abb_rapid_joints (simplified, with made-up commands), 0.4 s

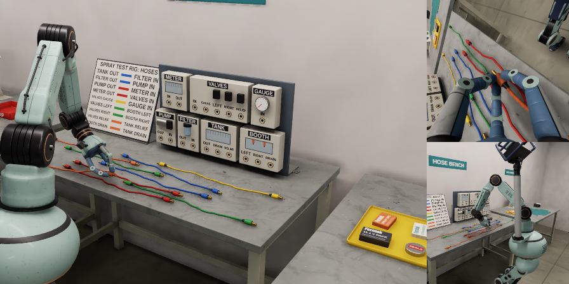R joints -33 34 118 -46 65 -17, 321 49 59, -5 -75 -66, 1 66 -75, 9, tips 0 -11 146, 16 5 147, -9 2 144. Torso joints 256. Base. Camera -787 -1092 748, 79 50 -35, 53 -85 1
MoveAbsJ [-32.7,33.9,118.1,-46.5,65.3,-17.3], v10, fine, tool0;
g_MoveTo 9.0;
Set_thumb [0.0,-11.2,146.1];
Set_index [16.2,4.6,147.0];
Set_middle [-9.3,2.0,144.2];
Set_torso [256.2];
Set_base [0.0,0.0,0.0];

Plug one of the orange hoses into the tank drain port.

MoveAbsJ [-17.8,25.4,119.7,-47.5,47.3,-38.5], v200, fine, tool0;
g_MoveTo 0.0;
Set_thumb [0.0,-9.4,145.5];
Set_index [1.9,0.8,140.6];
Set_middle [7.4,0.0,134.8];
Set_base [-0.2,-0.3,0.0];
